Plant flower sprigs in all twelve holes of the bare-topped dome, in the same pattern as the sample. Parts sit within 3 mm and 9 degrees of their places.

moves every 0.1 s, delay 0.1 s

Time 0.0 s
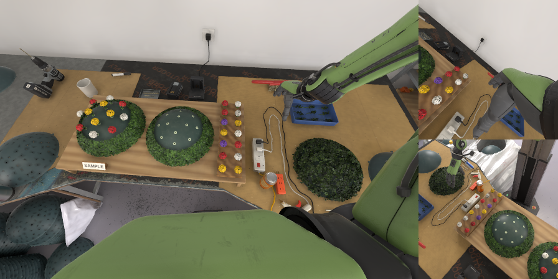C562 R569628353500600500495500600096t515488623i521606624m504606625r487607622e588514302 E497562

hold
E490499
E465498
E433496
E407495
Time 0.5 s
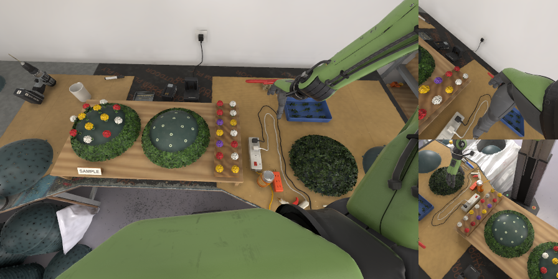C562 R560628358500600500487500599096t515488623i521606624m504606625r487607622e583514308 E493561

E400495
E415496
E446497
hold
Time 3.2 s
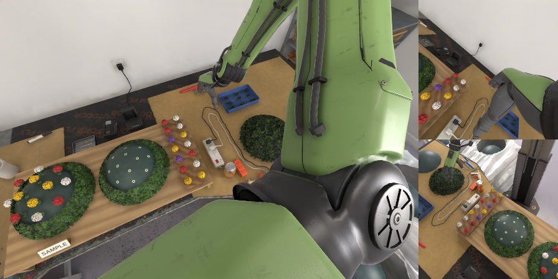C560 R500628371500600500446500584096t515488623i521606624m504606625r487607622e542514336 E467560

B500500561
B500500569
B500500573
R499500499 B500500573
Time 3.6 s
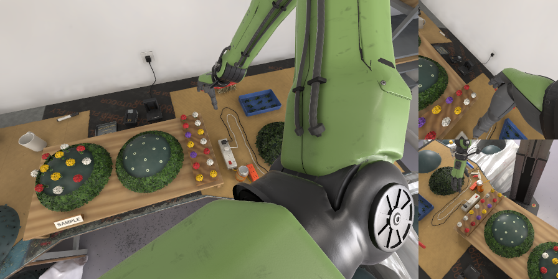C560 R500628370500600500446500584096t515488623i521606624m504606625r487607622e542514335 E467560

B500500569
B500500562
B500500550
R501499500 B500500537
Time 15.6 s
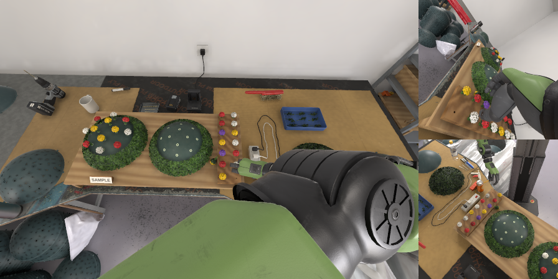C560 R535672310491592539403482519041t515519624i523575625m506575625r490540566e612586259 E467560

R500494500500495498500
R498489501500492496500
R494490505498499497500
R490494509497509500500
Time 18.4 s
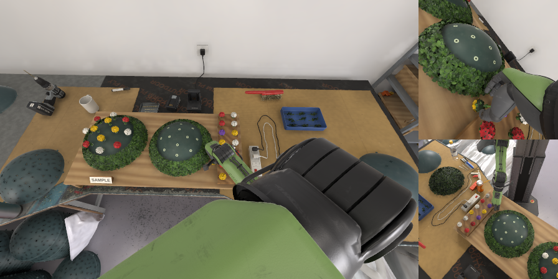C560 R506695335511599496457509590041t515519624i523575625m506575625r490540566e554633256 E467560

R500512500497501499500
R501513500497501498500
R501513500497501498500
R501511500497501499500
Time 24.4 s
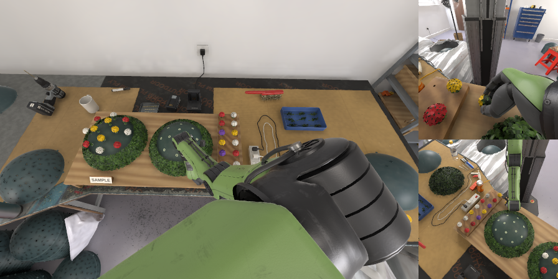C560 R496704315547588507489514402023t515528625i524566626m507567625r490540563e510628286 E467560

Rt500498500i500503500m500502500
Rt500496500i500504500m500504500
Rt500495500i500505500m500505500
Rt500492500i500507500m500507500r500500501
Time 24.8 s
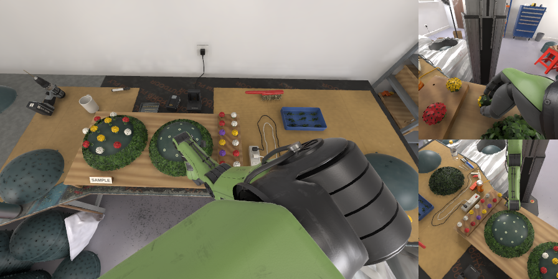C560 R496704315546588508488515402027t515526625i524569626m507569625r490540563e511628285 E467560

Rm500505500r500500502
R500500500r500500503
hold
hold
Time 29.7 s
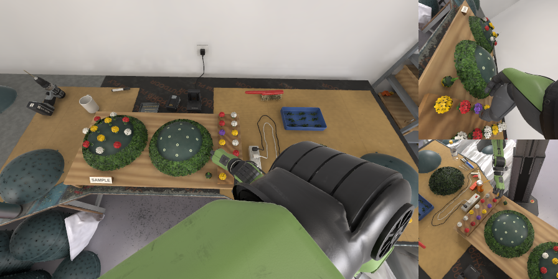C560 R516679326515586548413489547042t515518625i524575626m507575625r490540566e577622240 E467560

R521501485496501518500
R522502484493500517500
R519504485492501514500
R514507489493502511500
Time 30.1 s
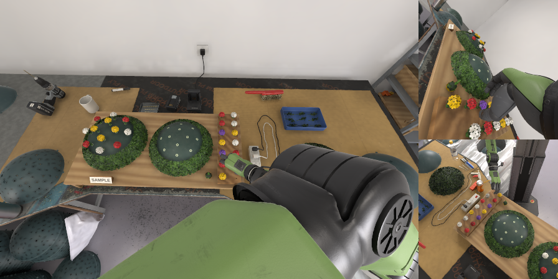C560 R525680319490590542420468551042t515518625i524575626m507575625r490540566e593610242 E467560

R507505494496502506500
R502502498
hold
hold
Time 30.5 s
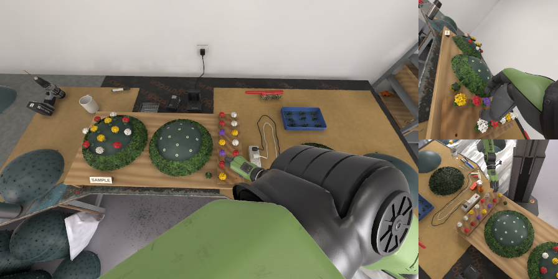C560 R527682316484591538424464554042t515518625i524575626m507575625r490540566e597606243 E467560

B500500501
B500500510
B500500526
R499499500 B500500544
B500500557
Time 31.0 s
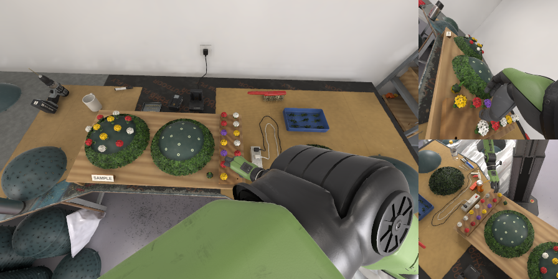C560 R527682317484591538424464554042t515518625i524575626m507575625r490540566e596606243 E467560

B500500565
B500500565
B500500559
B500500546
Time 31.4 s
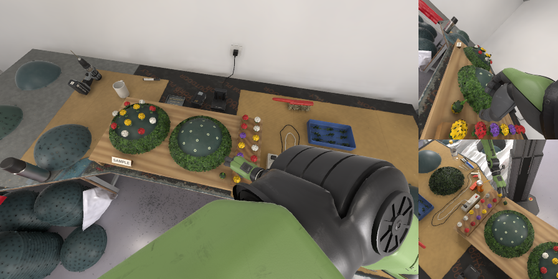C560 R527681316484591538424465554042t515518625i524575626m507575625r490540566e597606242 E467560

B500500530
hold
hold
hold
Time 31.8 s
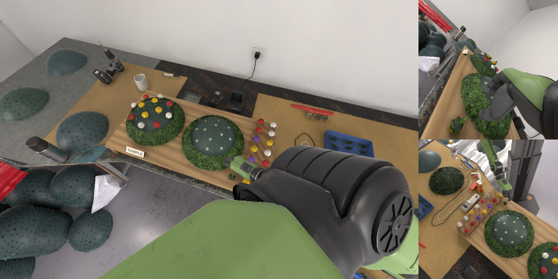C560 R527681316484591538424465554042t515518625i524575626m507575625r490540566e597606242 E467560

hold
hold
hold
R501505500
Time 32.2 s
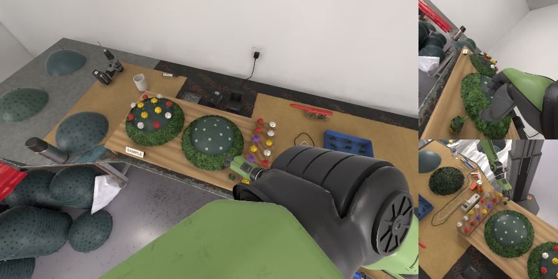C560 R527681316484591538424465554042t515518625i524575626m507575625r490540566e597606243 E467560

R502511499501502500500
R502517499501503500500
R502520500502503500500
R501521500502503500500
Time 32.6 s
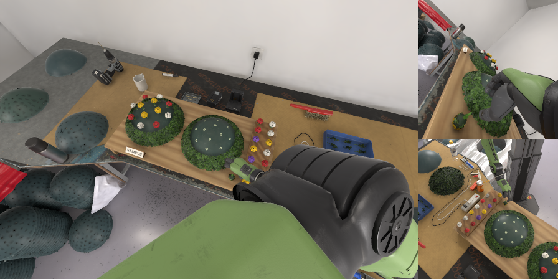C560 R528686316485591539425464555042t515518625i524575626m507575625r490540566e594609240 E467560

R499519500501503500500
R495513501501503500500
R492506502501502500500
R489501502
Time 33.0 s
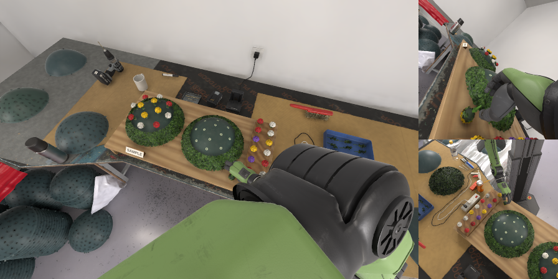C560 R528693317487590542427463558042t515518625i524575626m507575625r490540566e587614238 E467560

R486498502501501500500
R483497503501502501500
R483499503501502501500
R484501503501502500500
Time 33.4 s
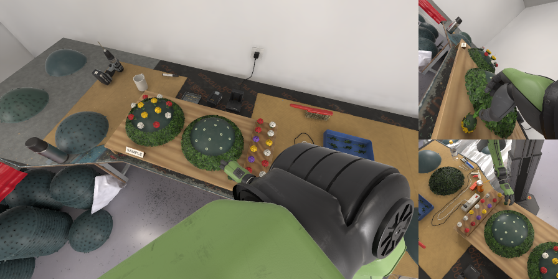C560 R522693318487589543429461559042t515518625i524575626m507575625r490540566e582617236 E467560

R484503503501502500500
R484505503501502500500
R485508503500502500500
R487509502500502500500
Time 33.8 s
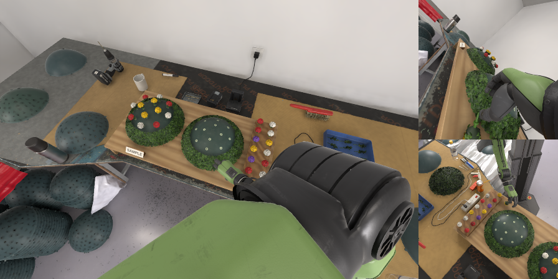C560 R515694319488589545431460560042t515518625i524575626m507575625r490540566e574622234 E467560

R489509502
R492509501500501499500
R494507501
R497504500
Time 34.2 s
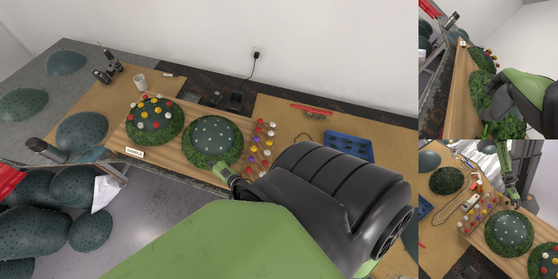C560 R510698320490589545432461562042t515518625i524575626m507575625r490540566e568625234 E467560

hold
hold
R501494500
R502488500500500501500
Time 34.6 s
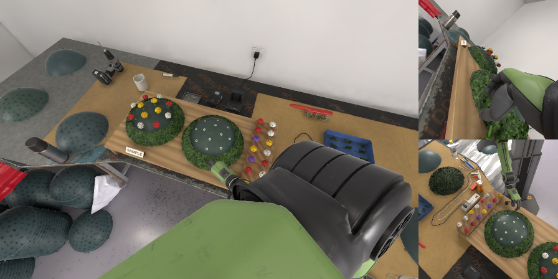C560 R510699320490589545432461562042t515518625i524575626m507575625r490540566e566626235 E467560

R506483499500499501500
R512482498500498501500
R517486497500497500500
R520493495500497500500
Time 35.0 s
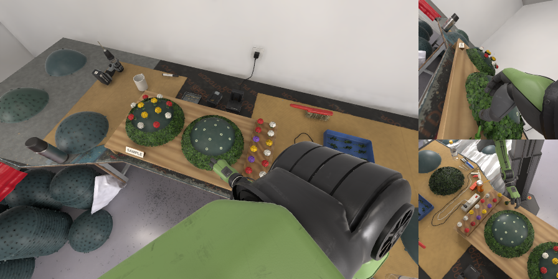C560 R512693320489589545432460561042t515518625i524575626m507575625r490540566e572622234 E467560

R517500494499498500500
R512504493
R506505494
R503504496
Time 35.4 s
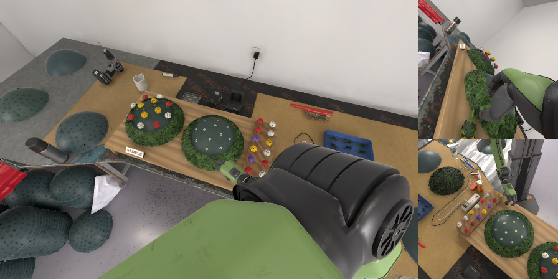C560 R519692317487589544430461560042t515518625i524575626m507575625r490540566e580618234 E467560

hold
hold
hold
R498502499
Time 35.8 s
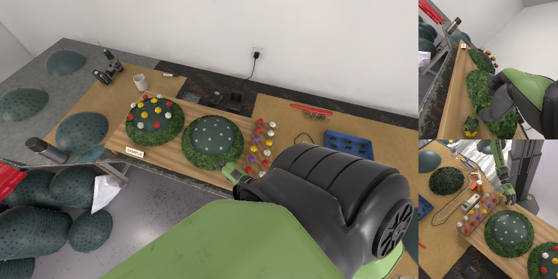C560 R520693316487589544430461559042t515518625i524575626m507575625r490540566e580618234 E467560

R495504498
R493504498500501499500
R491503499500501500500
R490503499500501500500
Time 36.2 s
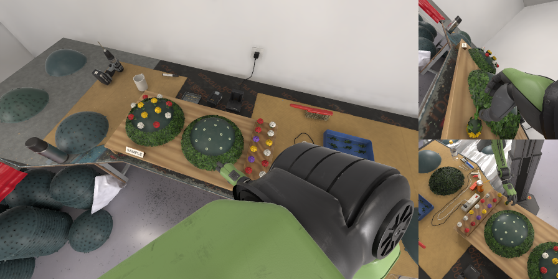C560 R518695316488589544430461560042t515518625i524575626m507575625r490540566e577619233 E467560

R490504499500501500500
R491505499500501500500
R492506498500501500500
R492506498
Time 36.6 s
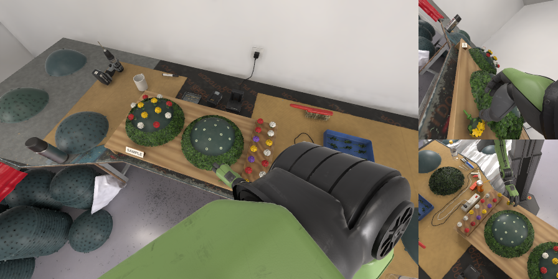C560 R514697315489589544431461561042t515518625i524575626m507575625r490540566e572621231 E467560

R492506499500501500500
R494507499
R495507499
hold
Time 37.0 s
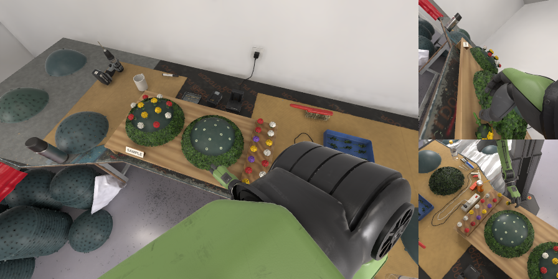C560 R511700315490589545432461562042t515518625i524575626m507575625r490540566e568623231 E467560

hold
hold
R501493500
R501486500501500502500
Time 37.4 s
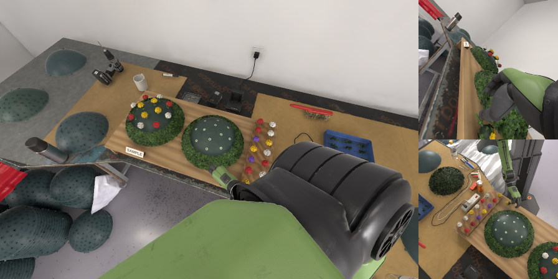C560 R511700315490589545432461562042t515518625i524575626m507575625r490540566e567624231 E467560

R504483500498502507500
R508485499493505512500
R512487499490507514500
R515490498489507514500
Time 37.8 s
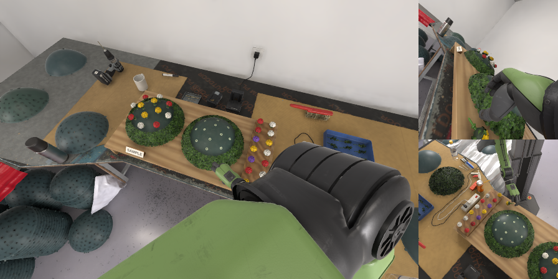C560 R513693314481590540440457568042t515518625i524575626m507575625r490540566e572621230 E467560

R517493498488506513500
R518495497488506513500
R518497497488506513500
R519500497488507513500
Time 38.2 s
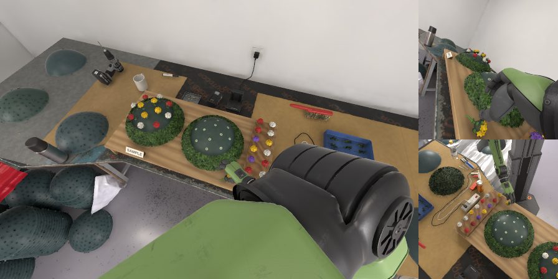C560 R519690313468590528453459578042t515518625i524575626m507575625r490540566e583616234 E467560

R518503497488507513500
R517506497488508512500
R513510498489509512500
R509513499490510512500
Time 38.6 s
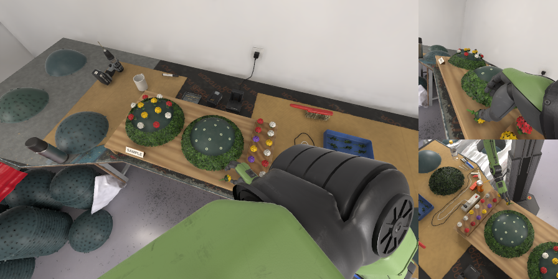C560 R526691311454587516469467589042t515518625i524575626m507575625r490540566e589611237 E467560

R503513499492509510500
R500512499495507506500
R498508500497504503500
hold
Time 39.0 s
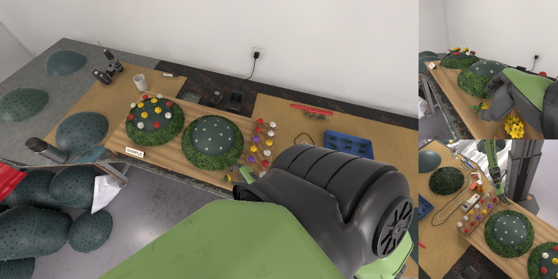C560 R528697310443581513486475596042t515518625i524575626m507575625r490540566e587614237 E467560

hold
hold
R499503500500501500500
R498507501499502500500
R497510501498503500500
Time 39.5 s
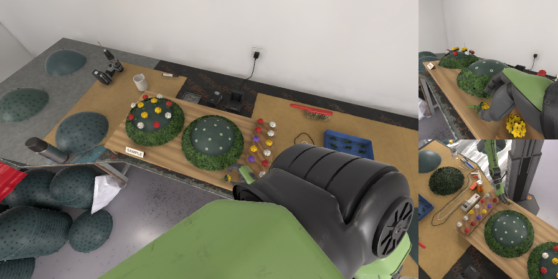C560 R527697311443581513487475596042t515518625i524575626m507575625r490540566e586615237 E467560

R497511501498503500500
R496511501498503501500
R496511501498503501500
R496510501498503500500
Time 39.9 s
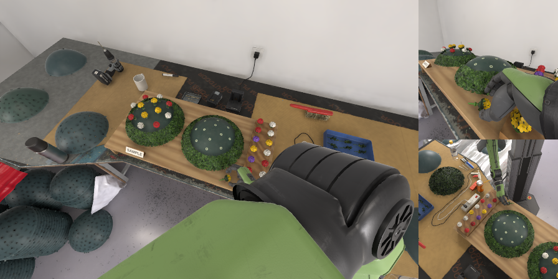C560 R526702311443581514492477597042t515518625i524575626m507575625r490540566e582618237 E467560

R498507501t500506500i500495500m500496500
R499504500499501500500t500514500i500487500m500488500
R499502500i500487500m500488500
Rt500504499i500497499m500498499
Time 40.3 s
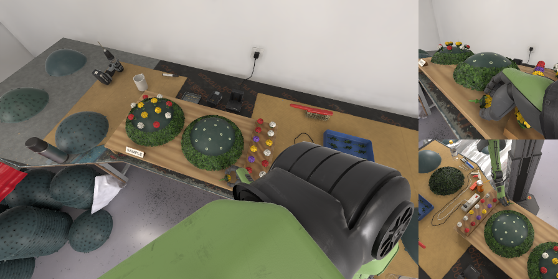C560 R525705311443581514495479598033t515523625i524571626m507571626r490540566e579620237 E467560

Rt500503499i500499499m500500499r500500499
Rr500500498
R500500500t500504499i500497500m500497500r500500497
hold
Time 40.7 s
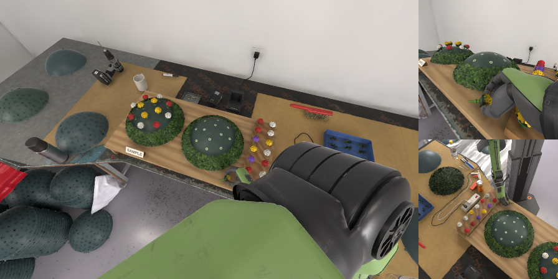C560 R525705311443581514495480598023t515528624i524566625m507567625r490540565e579620237 E467560

hold
hold
hold
R500499500
R500496500501499500500
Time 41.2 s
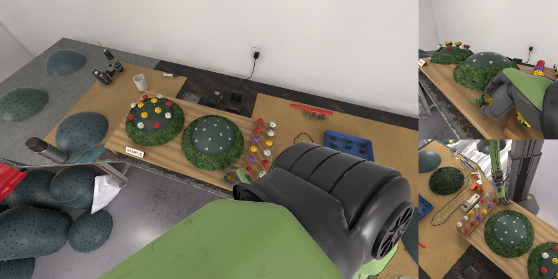C560 R525705311443581514495480598022t515529624i524565626m507566625r490540563e579620237 E467560

R500489500502497500500
R500482500503496501500
R501477500504495501500
R501474500505494501500
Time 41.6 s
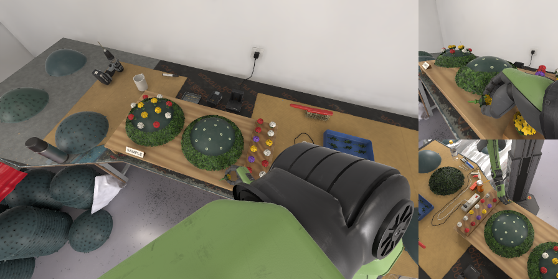C560 R525701312442580514492477597022t515529624i524565626m507566625r490540563e582618237 E467560

R500477500504494500500
R499482500503495500500
R500490500502497500500
R500495500
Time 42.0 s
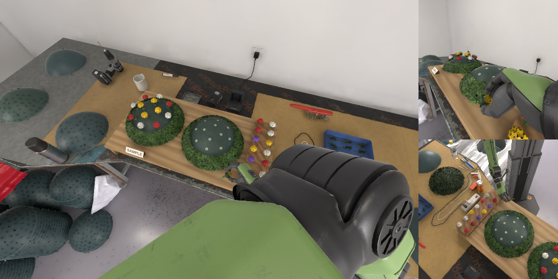C560 R525691312441579514483471594022t515529624i524565626m507566625r490540563e588613238 E467560

hold
hold
hold
R499494502503497499500
R498487505506494497500
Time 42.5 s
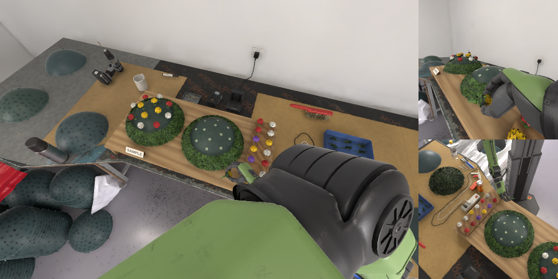C560 R525690312441579514483471594022t515529624i524565626m507566625r490540563e589612238 E467560

R498484511509491494500
R498484516511490493500
R498484521513490493500
R498485523514490493500
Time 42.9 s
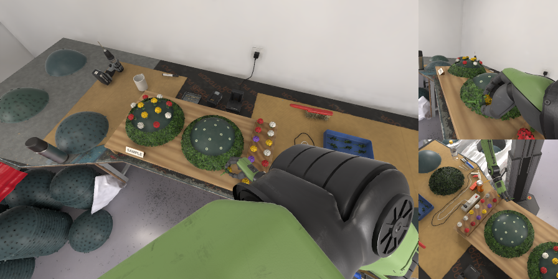C560 R525684316445582517470462587022t515529624i524565626m507566625r490540563e593610242 E467560

R498486523514490492500
R498487522514491492500
R498488522514492493500
R498489522514492493500
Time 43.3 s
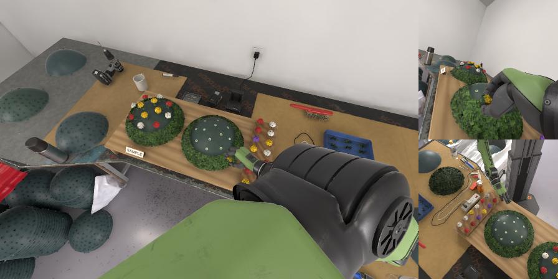C560 R524678326451583526453450573022t515529624i524565626m507566625r490540563e596608251 E467560

R498490522515493492500
R498490521515493493500
R498491521516494493500
R498492520516495493500
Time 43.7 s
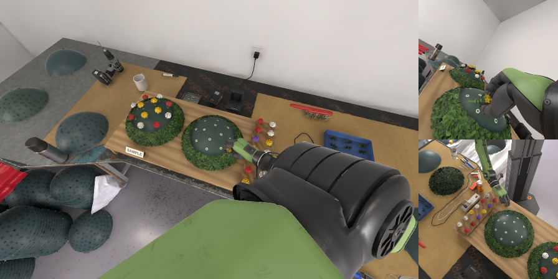C560 R524674334456582537441443557022t515529624i524565626m507566625r490540563e597608257 E467560

R498492520516495493500
R499493519516496493500
R499494518516496493500
R499496517517497493500
